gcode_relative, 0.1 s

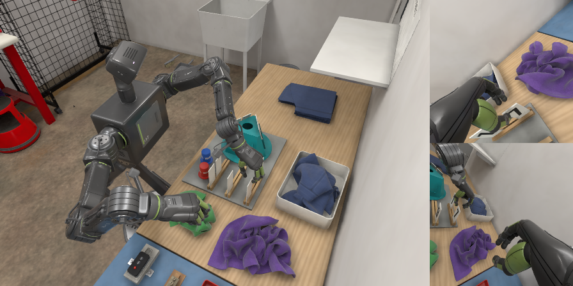R 506 -378 321, 20 17 -97, 74 62 26, 21, tips 15 29 124, 23 65 125, 6 65 125, -10 40 66, -22 40 59. L 571 -64 163, 1 1 -100, -99 14 0, 24, tips 15 -28 125, 24 -66 126, 7 -66 125, -10 -40 66, -22 -39 59. Base. Camera 749 -730 1020, -31 64 -70, 92 40 -4

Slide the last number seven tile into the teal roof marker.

T1 G91 G1 X0.0 Y0.5 Z0.2 A0.0 B0.0 C0.0 S20.7
T2 G91 G1 X0.5 Y-1.0 Z-0.3 A0.0 B-0.1 C0.6 S23.6
